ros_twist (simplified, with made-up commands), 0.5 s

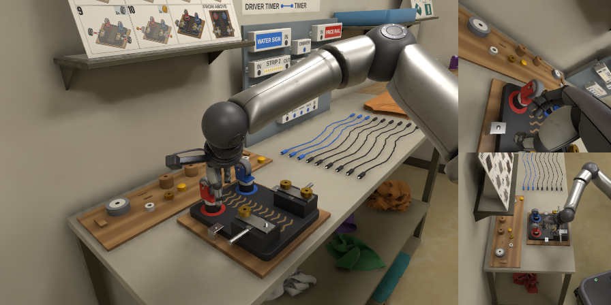R 503 -214 102, -1 1 -100, 54 -84 -1, 34, tips 13 16 104, 20 63 105, 5 63 105, -9 34 55. Base. Camera 247 249 426, 40 -82 -40, -91 -42 -5

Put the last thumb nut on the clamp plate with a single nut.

twist: {linear: {x: 0.223, y: -0.085, z: -0.039}, angular: {x: 0.00, y: 0.00, z: 1.15}}
gripper: {position: 0.035}
thumb: {thumb_x: 0.000, thumb_y: 0.000, thumb_z: 0.000}
index: {index_x: 0.000, index_y: 0.002, index_z: 0.000}
middle: {middle_x: 0.000, middle_y: 0.000, middle_z: 0.000}
ring: {ring_x: 0.000, ring_y: 0.000, ring_z: 0.000}
cmd_vel: {linear: {x: 0.000, y: 0.000}, angular: {z: 0.000}}
